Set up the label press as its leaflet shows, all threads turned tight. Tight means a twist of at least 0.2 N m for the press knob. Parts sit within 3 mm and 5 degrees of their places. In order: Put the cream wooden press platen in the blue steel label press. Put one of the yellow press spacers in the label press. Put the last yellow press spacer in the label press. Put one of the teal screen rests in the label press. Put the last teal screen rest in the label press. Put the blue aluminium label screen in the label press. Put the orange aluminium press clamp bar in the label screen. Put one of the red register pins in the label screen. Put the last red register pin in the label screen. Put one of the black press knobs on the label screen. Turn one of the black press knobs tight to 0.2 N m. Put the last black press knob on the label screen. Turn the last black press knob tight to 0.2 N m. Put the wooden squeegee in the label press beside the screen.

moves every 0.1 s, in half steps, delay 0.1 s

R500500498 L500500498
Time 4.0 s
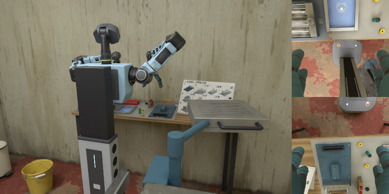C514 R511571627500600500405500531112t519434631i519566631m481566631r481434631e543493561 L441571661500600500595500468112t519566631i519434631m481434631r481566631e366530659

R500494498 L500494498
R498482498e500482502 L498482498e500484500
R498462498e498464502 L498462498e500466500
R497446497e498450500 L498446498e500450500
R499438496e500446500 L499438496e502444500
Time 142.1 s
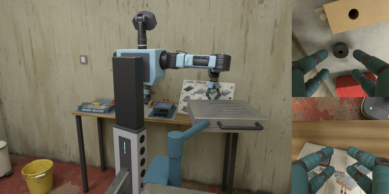C514 R622597617500600500404500527021t519482631i519518631m481518631r481482631e607524544 L495633738482598511449500414039t519528631i519473631m481473631r481528631e445537708

hold
hold
hold
Lt500494500i500505500m500506500r500495500
Lt500488500i500511500m500512500r500488500
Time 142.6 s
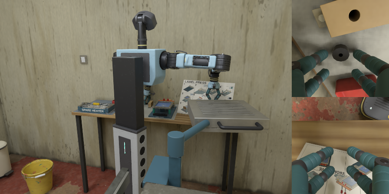C514 R622597617500600500404500527021t519482631i519518631m481518631r481482631e607524544 L495634738482598511448500414038t519527631i519473631m481473631r481527631e446537708

Lt500488500i500511500m500512500
L497498499t500495499i500507499m500507499r500493499
Lt500483492i500526488m500525488r500476488
Lt500470482i500544470m500540471r500460471
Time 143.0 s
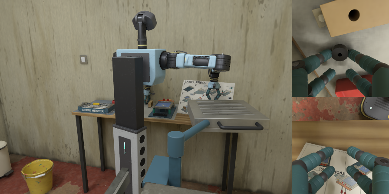C514 R622597617500600500404500527021t519482631i519518631m481518631r481482631e607524544 L495634738482598511448500414023t519519631i519479631m481485630r481516630e445537708

Lt500467478i500548462m500540466r500460466
L499494498t500470482i500547466m500531475r500469476
L499474498t500484493i500525484m500526482r500474483
L497450495500494500500t500487494i500522487m500523485r500477486
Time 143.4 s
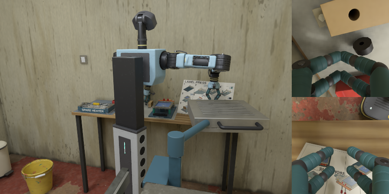C514 R622597617500600500404500527021t519482631i519518631m481518631r481482631e607524544 L495633738482598511448500414000t519505625i519496624m481496625r481505625e445537708

L492438479500466500500t500507504i500495504m500497503r500503503e482464506
L487438461500434500500t500497499i500510496m500510496r500489496e479470503
L489454453500418500500t500508505i500490505m500491505r500509505
L491474466500438500500m500491504r500508504
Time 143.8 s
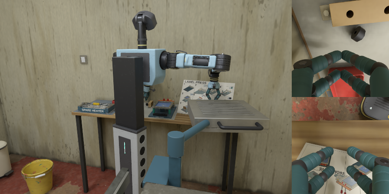C514 R622597617500600500404500527021t519482631i519518631m481518631r481482631e607524544 L494624734481598507468501405000t519508628i519496627m481494628r481506627e442532708

L496490481498466501500t500506503m500492503
hold
hold
hold
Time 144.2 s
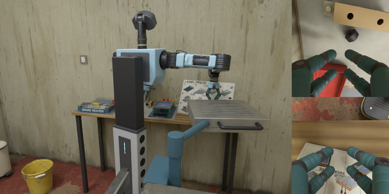C514 R622597617500600500404500527021t519482631i519518631m481518631r481482631e607524544 L493622731479598502489500401013t519515631i519486631m481486631r481514631e441531708

L501500490499508494500t500505500i500494500m500494500r500506500
L503502482499516487500t500513500i500487500m500487500r500514500
L504504475497520483500
L503506473497524483500
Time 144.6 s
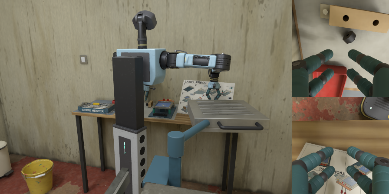C514 R622597617500600500404500527021t519482631i519518631m481518631r481482631e607524544 L494622729483599503484500401029t519523631i519478631m481479631r481522631e439531708

L505506474496524481500m500496500
L505506474496524481500r500501500
L506506475494522482500
L505506476494522482500
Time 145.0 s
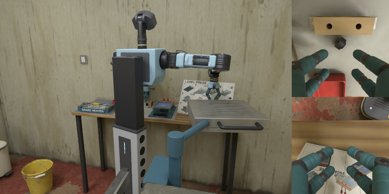C514 R622597617500600500404500527021t519482631i519518631m481518631r481482631e607524544 L495623725493600502471500404039t519528631i519473631m481473631r481528631e434531707

L503514482
L500522488
L500530496
L499532498
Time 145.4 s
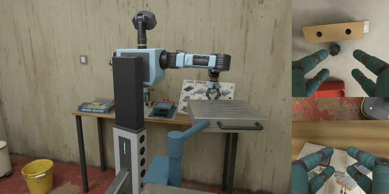C514 R622597617500600500404500527021t519482631i519518631m481518631r481482631e607524544 L496626722500600500463500407039t519528631i519473631m481473631r481528631e431532706

L497532499
L497530499
L495520496
L492510495
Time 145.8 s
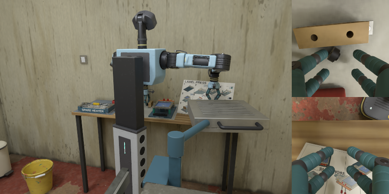C514 R622597617500600500404500527021t519482631i519518631m481518631r481482631e607524544 L496632722500600500463500407039t519528631i519473631m481473631r481528631e433535706

L491502493
L489500493
L488500491
L486500492
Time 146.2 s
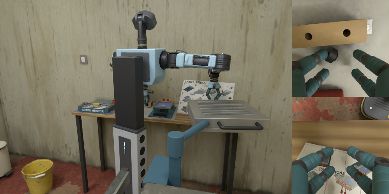C514 R622597617500600500404500527021t519482631i519518631m481518631r481482631e607524544 L495632721500600500463500407039t519528631i519473631m481473631r481528631e433535706

L485500490
L486496492
L489486493
L494474497
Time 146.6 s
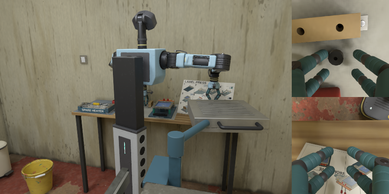C514 R622597617500600500404500527021t519482631i519518631m481518631r481482631e607524544 L493632720500600500463500407039t519528631i519473631m481473631r481528631e431535706

L496464500500498500500
L494460506500492500500
L490464511500486500500
L489472516500482500500
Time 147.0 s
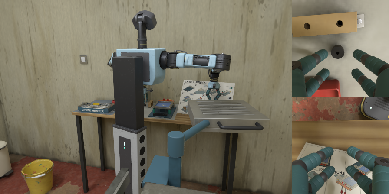C514 R622597617500600500404500527021t519482631i519518631m481518631r481482631e607524544 L492627720500600501465500406039t519528631i519473631m481473631r481528631e428533705

L491482512498486501500
L494492506
L497496502500496500500
hold
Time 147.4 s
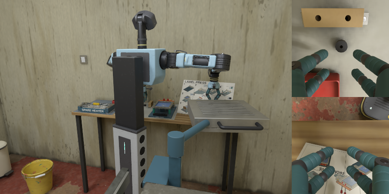C514 R622597617500600500404500527021t519482631i519518631m481518631r481482631e607524544 L491624722500600500472500404039t519528631i519473631m481473631r481528631e426531705

hold
hold
L495518496
L492536495
L492546495
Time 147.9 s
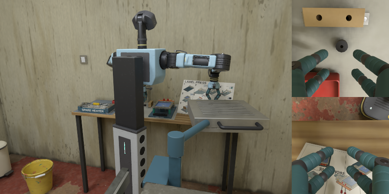C514 R622597617500600500404500527021t519482631i519518631m481518631r481482631e607524544 L491624722500600500473500404039t519528631i519473631m481473631r481528631e426532705

L495544496
L498540497
L499536498
L499526498
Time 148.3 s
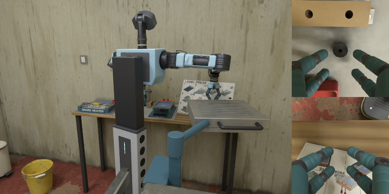C514 R622597617500600500404500527021t519482631i519518631m481518631r481482631e607524544 L490633722500600500473500404039t519528631i519473631m481473631r481528631e429535705

hold
hold
hold
hold
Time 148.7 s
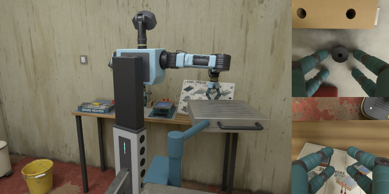C514 R622597617500600500404500527021t519482631i519518631m481518631r481482631e607524544 L490635722500600500473500404039t519528631i519473631m481473631r481528631e430536705

hold
hold
L500498500
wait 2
Lt500488500i500512500m500512500r500488500
hold
Lt500496499i500504499m500503499r500496499
Lt500494498i500510497m500509497r500490497
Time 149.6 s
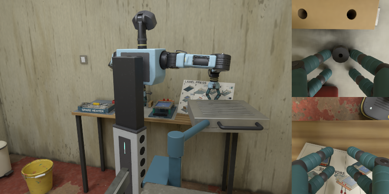C514 R622597617500600500404500527021t519482631i519518631m481518631r481482631e607524544 L491635722500600500473500404024t519519631i519480632m481480631r481520631e430536705

Lt500488495i500520492m500518492r500482492
Lt500481492i500529486m500528487r500473487
L497498499m500521489
Lt500481492i500529486m500515492r500485492
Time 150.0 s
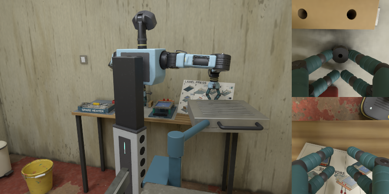C514 R622597617500600500404500527021t519482631i519518631m481518631r481482631e607524544 L491635722500600500473500404019t519518630i519482631m481494626r481506626e430536705

hold
Lt500482493
L500494500
L500490500
L499484498
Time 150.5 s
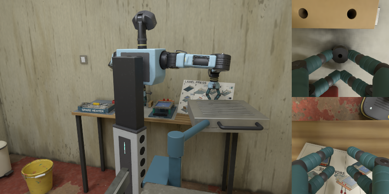C514 R622597617500600500404500527021t519482631i519518631m481518631r481482631e607524544 L490635722500600500473500404019t519517630i519482631m481495626r481505626e429536705

L499480498e499486503
L497476499
L497474499
L497480499
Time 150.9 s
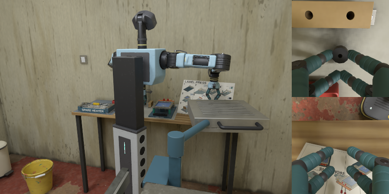C514 R622597617500600500404500527021t519482631i519518631m481518631r481482631e607524544 L491631722500600500473500404019t519517630i519482631m481495626r481505626e429534705

hold
hold
L499498498
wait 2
L499472498
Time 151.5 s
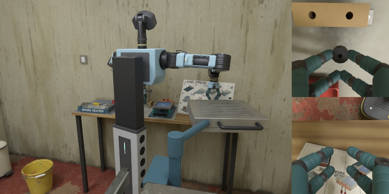C514 R622597617500600500404500527021t519482631i519518631m481518631r481482631e607524544 L490630722500600500473500404019t519517630i519482631m481495626r481505626e428533705

L501444497500496500500
L510416497500478500500
L521408492500456500500
L538426489500426500500
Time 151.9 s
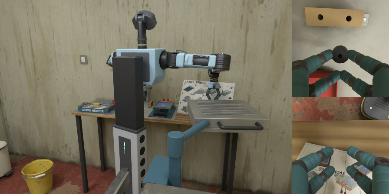C514 R622597617500600500404500527021t519482631i519518631m481518631r481482631e607524544 L491620722500600500479500402019t519517630i519482631m481495626r481505626e426530705

L551454484500404500500
L560478483500390500500
L563486484500382500500e553500515
L562490482500380500500
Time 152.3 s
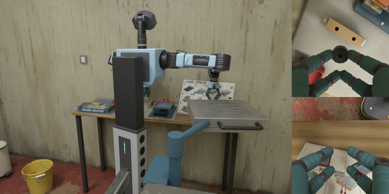C514 R622597617500600500404500527021t519482631i519518631m481518631r481482631e607524544 L500613720500600500532501405019t519517630i519482631m481495626r481505626e429529706

L562488482502380499500
L562488482502380499500
L560490483502380499500
L562490482502380499500
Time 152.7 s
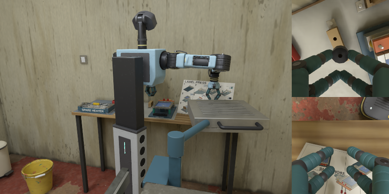C514 R622597617500600500404500527021t519482631i519518631m481518631r481482631e607524544 L510611717499600501585501447019t519517630i519482631m481495626r481505626e438529708

L562490482500380500500
L562490482500380500500
L562490482500380500500
L562488482500380500500
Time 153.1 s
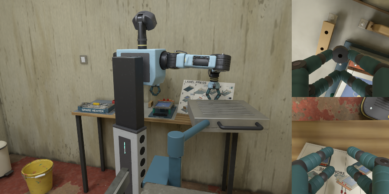C514 R622597617500600500404500527021t519482631i519518631m481518631r481482631e607524544 L521609715499600500599501513019t519517630i519482631m481495626r481505626e447532709

L562488482502380499500e561504494
L560488483502378499500e560502492
L560490483500378500500
L560490483500380500500
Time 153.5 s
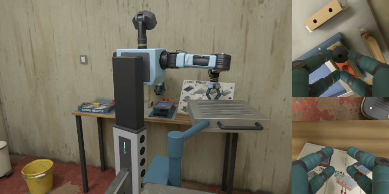C514 R622597617500600500404500527021t519482631i519518631m481518631r481482631e607524544 L531608712498600500568501573019t519517630i519482631m481495626r481505626e457533708

L562490482500380500500
L560488483500380500500
L560488483499380498500
L560488483501380497500
